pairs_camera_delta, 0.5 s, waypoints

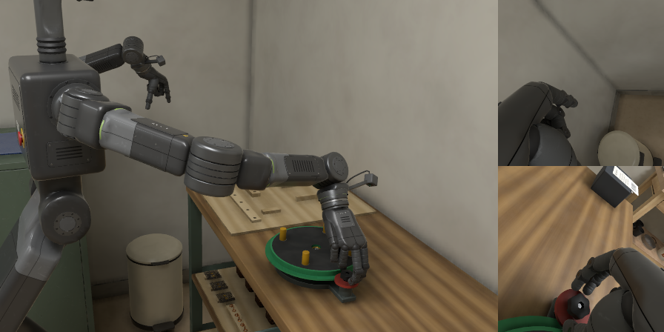R 217 226 1128, 0 94 35, 30 34 -89, 37, tips 14 21 124, 24 71 125, 6 75 125, -10 42 58, -21 40 53. L -323 -225 1865, -3 94 35, -49 29 -82, 72, tips 15 12 123, 16 -106 124, 6 -44 74, -10 -40 66, -21 -39 59. Base. Camera 668, 3 -94 -35

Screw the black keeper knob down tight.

R: position x=+0 y=-27 z=-12 rotation rx=+0.5 ry=-22.7 rz=-8.2 grip=+14 thumb thumb_x=+0 thumb_y=-10 thumb_z=+1 index index_x=-1 index_y=+11 index_z=+0 middle middle_x=+1 middle_y=+6 middle_z=+0 ring ring_x=+0 ring_y=-3 ring_z=+6 little little_x=+0 little_y=-1 little_z=+4 | L: position x=+0 y=+0 z=+0 rotation rx=-0.1 ry=+0.0 rz=+0.0 thumb thumb_x=+0 thumb_y=+0 thumb_z=+1 index index_x=-1 index_y=-1 index_z=+0 middle middle_x=+0 middle_y=+0 middle_z=+0 ring ring_x=+0 ring_y=+0 ring_z=+0 little little_x=+0 little_y=+0 little_z=+0 | base forward=+0 left=+0 turn_left=+0.0
